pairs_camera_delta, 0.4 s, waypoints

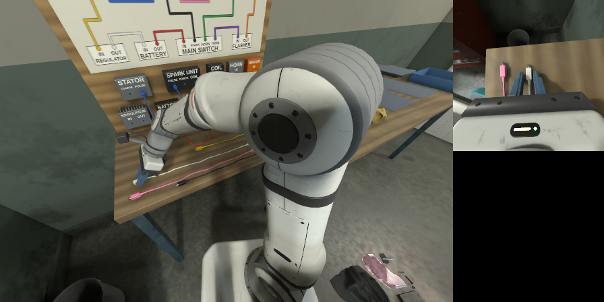R -289 93 505, -55 75 35, -45 -63 63, 20. Base. Camera 1256, 0 -71 -70

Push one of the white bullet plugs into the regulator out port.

position x=-1 y=+3 z=+2 rotation rx=+0.0 ry=+0.5 rz=+0.3 grip=-18 | base forward=+0 left=+0 turn_left=+0.0
